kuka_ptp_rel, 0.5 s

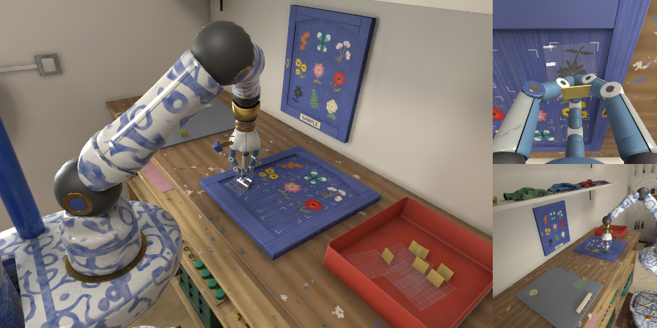R joints 33 44 62 110 -47 55 -8, 483 100 62, 1 1 -100, 51 86 1, 0, tips 0 -7 145, 6 1 146, -7 4 145. Torso joints 494. Base. Camera 7 -542 593, 51 68 -53, 81 -58 3

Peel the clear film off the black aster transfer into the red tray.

PTP_REL {A1 3.58, A2 -4.11, A3 3.34, A4 3.78, A5 2.93, A6 -0.13, A7 -0.46}
GRIP(19.5)
